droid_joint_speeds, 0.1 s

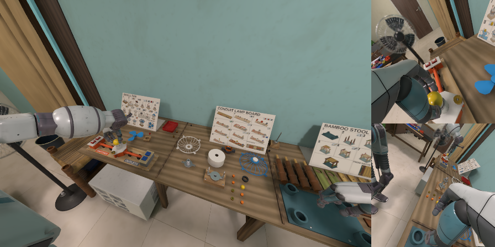R joints 73 85 -76 108 119 -63 -74, 486 -429 1019, 0 -1 -100, 8 100 -1, 27, tips 21 25 154, 22 91 155, 9 55 92. L joints 90 78 -104 95 52 -84 123, 556 698 935, 1 1 -100, 10 -100 -1, 35, tips 21 -31 153, 34 -86 154, 9 -87 154. Torso joints 555. Base. Camera 131 29 1549, 75 27 -60, 34 -94 0

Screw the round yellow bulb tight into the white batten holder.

[0.00, -0.02, 0.00, -0.03, 0.00, -0.01, -0.01, 0.77, 0.000, 0.000, 0.000, 0.000, 0.000, 0.000, 0.000, 0.000, 0.000, -0.09, 0.35, 0.02, 0.27, -0.46, 0.99, -1.25, 0.84, 0.009, -0.006, 0.000, 0.000, 0.000, 0.000, 0.000, 0.000, 0.000, 0.000, 0.000, 0.000, 0.00]
